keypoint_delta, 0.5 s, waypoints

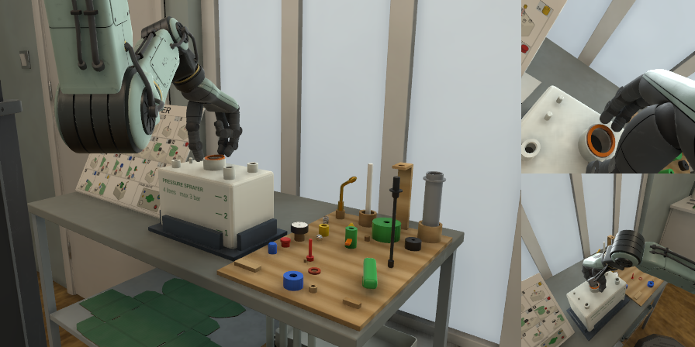R -108 193 979, 0 100 1, 68 -1 73, 54, tips 20 20 149, 31 92 150, 8 92 150, -13 49 80. Base. Camera 385, 0 24 97, 100 1 0

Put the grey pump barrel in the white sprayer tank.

R498500498501500499499500501t500500500i500500500m500500500r500500500 B500500500
